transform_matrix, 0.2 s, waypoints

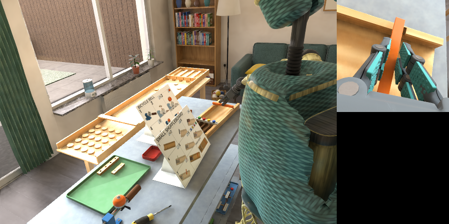R 960 -457 84, 57 28 -77, 44 -90 0, 19. Base. Camera -473 705 928, 81 -39 -44, -47 -88 -8
matrix: 0.695 0.436 0.572 0.960 0.335 -0.900 0.279 -0.457 0.637 -0.003 -0.771 0.084; gripper: 0.019
base: 0.000 0.000 0.000

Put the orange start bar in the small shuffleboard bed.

matrix: 0.691 0.436 0.576 0.960 0.346 -0.900 0.266 -0.458 0.634 0.016 -0.773 0.083; gripper: 0.000
